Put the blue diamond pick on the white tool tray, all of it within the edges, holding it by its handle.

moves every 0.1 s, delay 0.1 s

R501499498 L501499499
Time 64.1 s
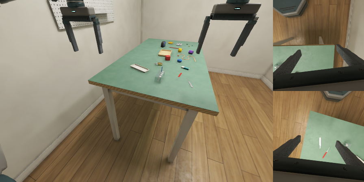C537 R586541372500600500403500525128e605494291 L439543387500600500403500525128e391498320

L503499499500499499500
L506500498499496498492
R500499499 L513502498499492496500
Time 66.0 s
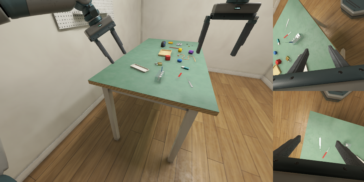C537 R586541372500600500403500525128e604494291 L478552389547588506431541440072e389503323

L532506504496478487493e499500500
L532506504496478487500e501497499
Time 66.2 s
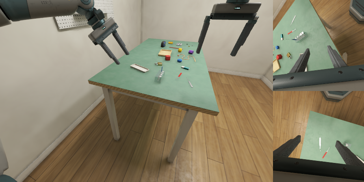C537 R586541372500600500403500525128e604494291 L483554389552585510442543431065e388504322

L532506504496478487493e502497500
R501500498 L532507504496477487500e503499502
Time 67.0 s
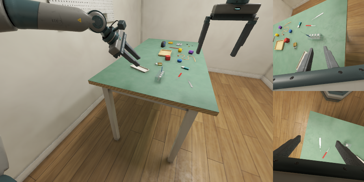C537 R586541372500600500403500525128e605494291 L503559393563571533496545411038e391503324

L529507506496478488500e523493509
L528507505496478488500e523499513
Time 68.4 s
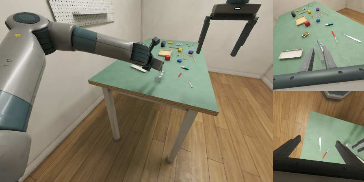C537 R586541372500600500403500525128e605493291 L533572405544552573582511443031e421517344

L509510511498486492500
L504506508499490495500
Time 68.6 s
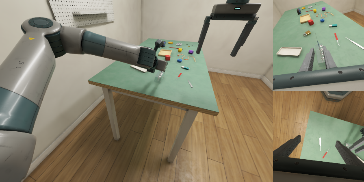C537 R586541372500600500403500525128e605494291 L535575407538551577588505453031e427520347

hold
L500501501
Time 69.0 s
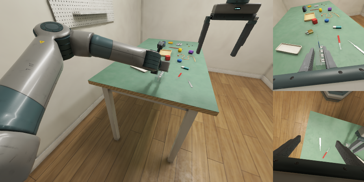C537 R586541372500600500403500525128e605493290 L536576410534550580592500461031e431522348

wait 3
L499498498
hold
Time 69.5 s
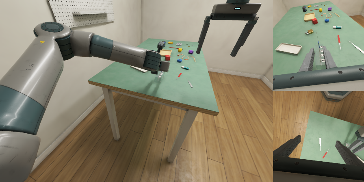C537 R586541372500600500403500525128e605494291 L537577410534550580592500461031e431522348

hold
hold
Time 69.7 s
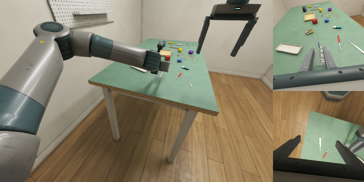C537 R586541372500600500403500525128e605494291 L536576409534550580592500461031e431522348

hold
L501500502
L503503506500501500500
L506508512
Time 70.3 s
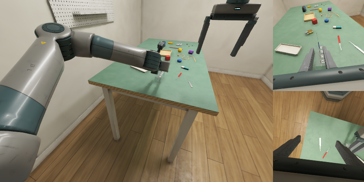C537 R586541372500600500403500525128e605494291 L537577411534550579592500460031e432523348

L511515522e512515505
L508511519
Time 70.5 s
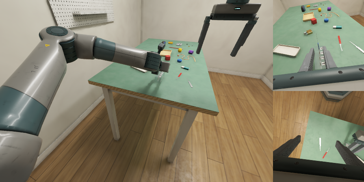C537 R586541372500600500403500525128e605494291 L539580415535550579591500459031e433526349

L506508513
L503504507
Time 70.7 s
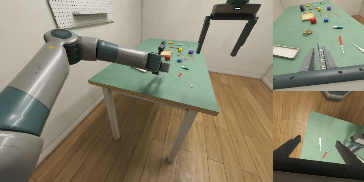C537 R586541372500600500403500525128e604494290 L541582418536550579591500459031e435528350

hold
hold
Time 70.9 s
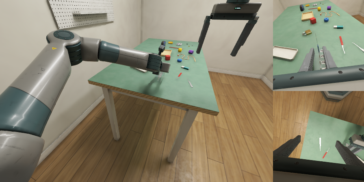C537 R586541372500600500403500525128e604493290 L542583420536550579591500459031e436529350

L500499499500500500469
hold
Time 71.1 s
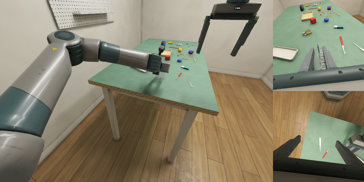C537 R586541372500600500403500525128e604493290 L542583420536550579591500459031e436529350

hold
hold
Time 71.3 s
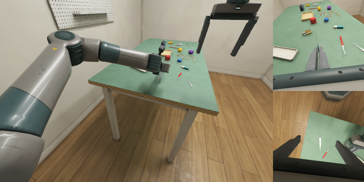C537 R586541372500600500403500525128e604493290 L542583420536550579591500459002e436529350

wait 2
L499496499
L499493499
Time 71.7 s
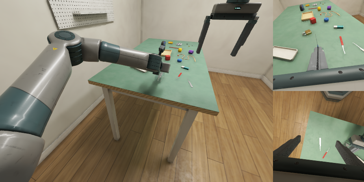C537 R586541372500600500403500525128e604493290 L542583420536550579591500459002e436529350

L499487499
L500482499
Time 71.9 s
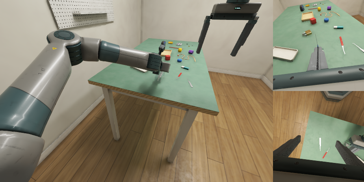C537 R586541372500600500403500525128e604493290 L542582420536550579591500459002e436528350

L500476499
L499473500e500486496
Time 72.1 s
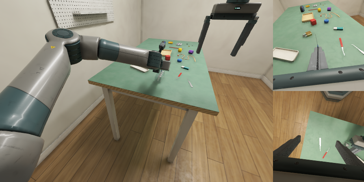C537 R586541372500600500403500525128e604493290 L542579420536550579591500459002e436527350

L495474502500502502500e497483495
L491477506500504505500
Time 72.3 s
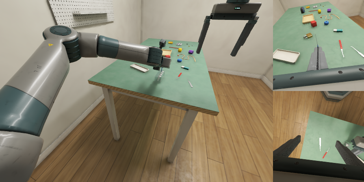C537 R586541372500600500403500525128e604493291 L542575420536550579591500459002e436525349

L486483510500507510500
L482488513501510514500
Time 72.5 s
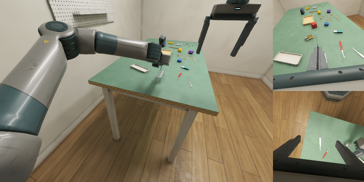C537 R586541372500600500403500525128e605494291 L540572422536551578590503456002e435522348

L480492515501513517500
L478493516501514519500
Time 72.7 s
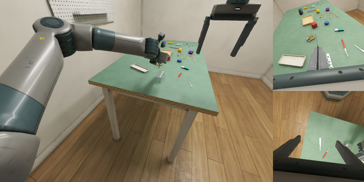C537 R586542372500600500403500525128e605494291 L537571424536554576587510451002e433519347

L478495516500515520500
L478496516501515521500
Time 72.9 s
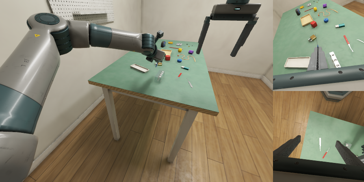C537 R586542372500600500403500525128e605494290 L534570427536558573581520444002e431517346

L478498516501515521500
L479498516501515521500
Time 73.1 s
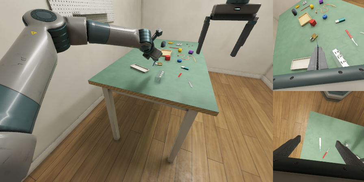C537 R586542372500600500403500525128e605494291 L530569430536562570573529438002e431515345

L479499516501515521500
L479500516501515521500
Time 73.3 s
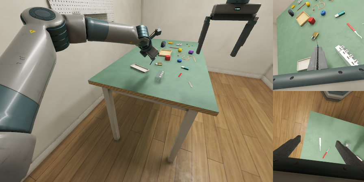C537 R586542372500600500403500525128e605494290 L527569433534566567563537432002e430514344

L479501516501515521500
L479502516501515521500
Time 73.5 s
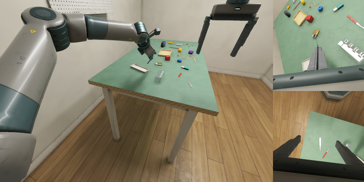C537 R586542372500600500403500525128e605494290 L523569435531569565552545427002e431513344

L480503516501516521500
L480503516501516521500
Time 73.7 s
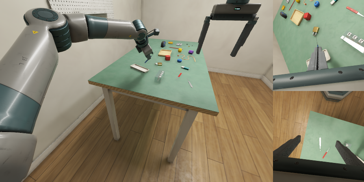C537 R586542372500600500403500525128e605494290 L520570438529573562540550423002e432514345

L480504516501515522500
L480505516501515522500
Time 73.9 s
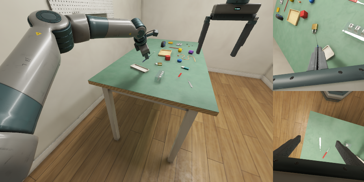C537 R586542372500600500403500525128e605494290 L517571441525576560526554420002e433515345

L481506515501515522500
L481507515501515521500
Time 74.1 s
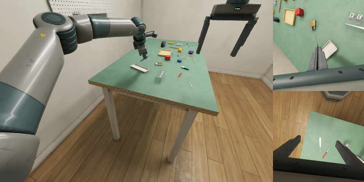C537 R586542372500600500403500525128e605493290 L513572444521578558512557419002e436516346

L482507515501515521500
L483509514501515521500
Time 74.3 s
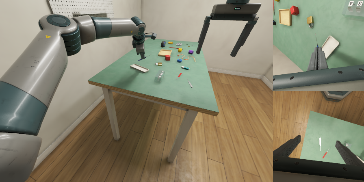C537 R586542372500600500403500525128e605493290 L510573446516580557498558419002e438518347

L484511514501515521500
L485513513502515521500
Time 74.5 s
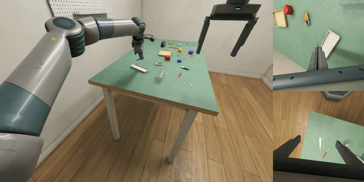C537 R586542372500600500403500525128e605493290 L508575449512582556484557419002e441519347

L487515511502515521500
L489517510501515521500
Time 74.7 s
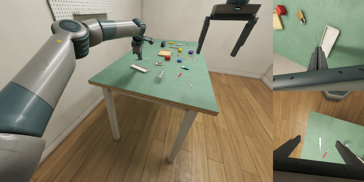C537 R586542372500600500403500525128e605493290 L505577451507583556471555422002e444521348

L492516507501514520500
L494515505501513519500
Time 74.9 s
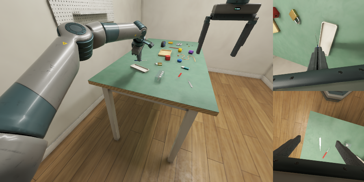C537 R586541372500600500403500525128e605493290 L503580453502583556458551425002e447523349

L497512502501511515500
L498508501501508511500
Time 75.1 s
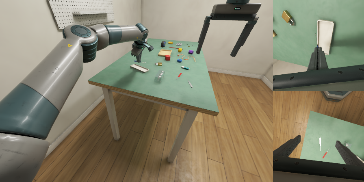C537 R586542372500600500403500525128e605493290 L503583454497583556447546429002e450525349

hold
L500502499500502503500
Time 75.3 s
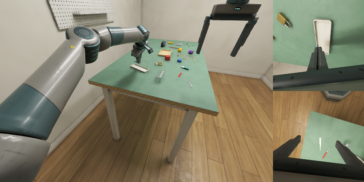C537 R586542372500600500403500525128e605493290 L502584454495582557441543432002e452526349

hold
hold
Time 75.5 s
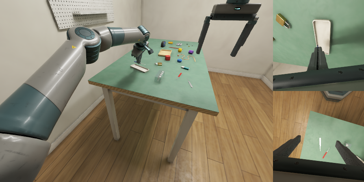C537 R586541372500600500403500525128e605493290 L503585454494582557440542432002e453526349

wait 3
L499501498
L499504498
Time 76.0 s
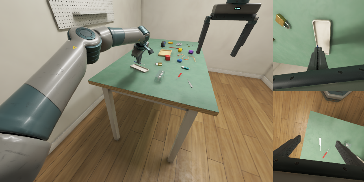C537 R586542372500600500403500525128e605493290 L503585455494582557440542432002e453526349

L499509497
L499514497
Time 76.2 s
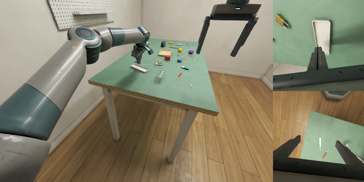C537 R586542372500600500403500525128e605493290 L502585454494582557440542432002e453526349

L499517497
L499518498
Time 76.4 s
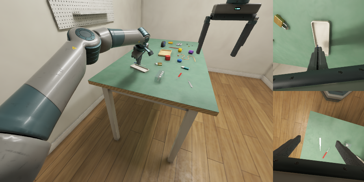C537 R586542372500600500403500525128e605493290 L502588454494582557440542432002e452527349

L500515498
L500510499e505506500
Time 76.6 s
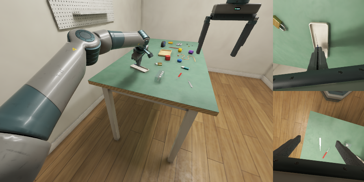C537 R586542372500600500403500525128e605493290 L502591454494582557440542432002e452528350

L500505499
hold
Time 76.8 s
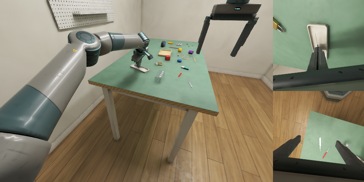C537 R586542372500600500403500525128e605493290 L502593454494582556440542432002e452529350

hold
hold
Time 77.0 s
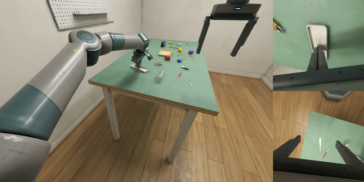C537 R586541372500600500403500525128e605493290 L502594454494582557440542432002e452529350

L499499499501500500510
hold
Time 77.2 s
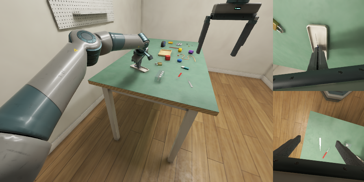C537 R586541372500600500403500525128e605493290 L502594454494582557440542432002e452529350

hold
hold
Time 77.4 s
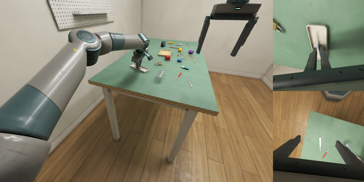C537 R586541372500600500403500525128e605493290 L502594454494582557440543433012e452528350

L500498498
L499493497
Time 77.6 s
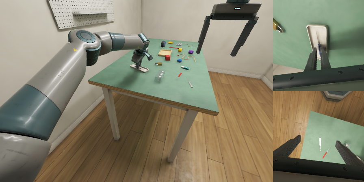C537 R586541372500600500403500525128e605493290 L502594454494582557440543433012e452528350

L498487495
L498475491
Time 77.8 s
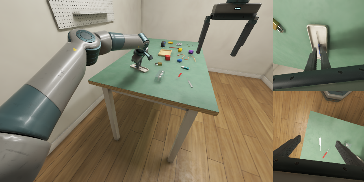C537 R586541372500600500403500525128e605493290 L502593454494582557440543433012e452528350

L499465486
L500456480
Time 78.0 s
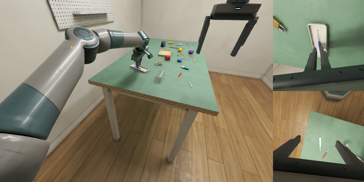C537 R586541372500600500403500525128e605493290 L502589453494582557440543433012e451526349

L501453475
L502454472
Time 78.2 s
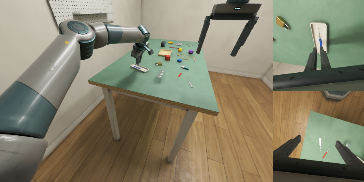C537 R586541372500600500403500525128e605493290 L502582449494582557440543433012e449522348

L504458472499500500528
L504467477
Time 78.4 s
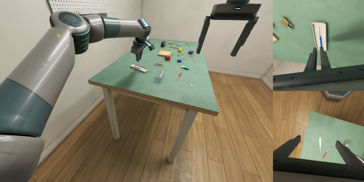C537 R586541372500600500403500525128e605493290 L503574445494582558440543433012e447516346

L503477483
L502487490
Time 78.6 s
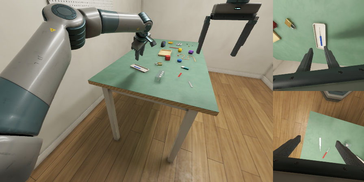C537 R586541372500600500403500525128e605493291 L504569441494582557440543433040e445512344

hold
L500497497
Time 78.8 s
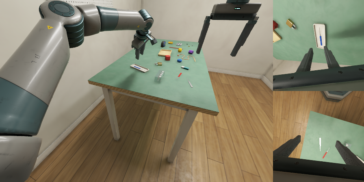C537 R586541372500600500403500525128e604493291 L504567440494582557440542432040e445510344

hold
hold
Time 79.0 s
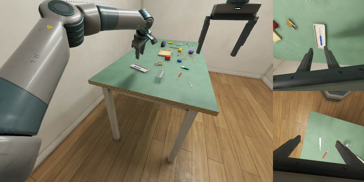C537 R586541372500600500403500525128e604493290 L504567440494582557440542432040e445510343

L499499499
hold
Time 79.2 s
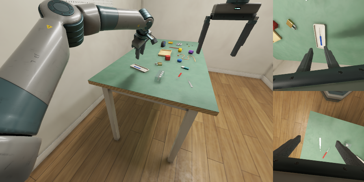C537 R586541372500600500403500525128e604493290 L504567440494582557440542432040e445510343

hold
hold
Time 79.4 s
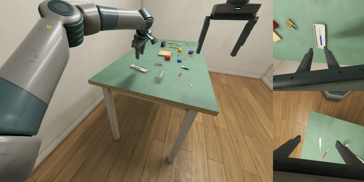C537 R586541372500600500403500525128e605493290 L504567440494582557440542432040e445510343

hold
hold
